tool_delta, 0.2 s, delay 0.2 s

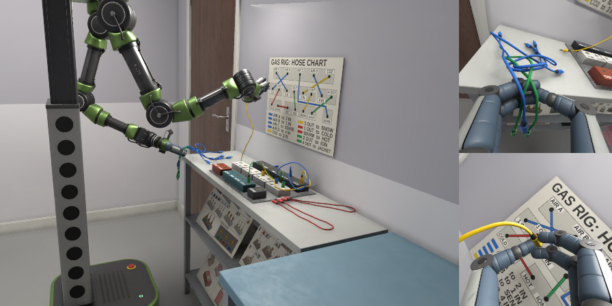R 159 99 1601, 57 -12 82, 39 -83 -39, 0, tips 0 -9 131, 12 12 132, -12 0 128. L -202 444 1737, 89 40 22, 31 -19 -93, 0, tips 0 4 129, 12 -2 131, -12 -3 130. Base. Camera 1334, 1 24 97, 100 -3 0

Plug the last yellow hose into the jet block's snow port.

R425477448504479522500t500505498i500484489m500499499 L500500500t500494496i500506497m500505497 B500500500
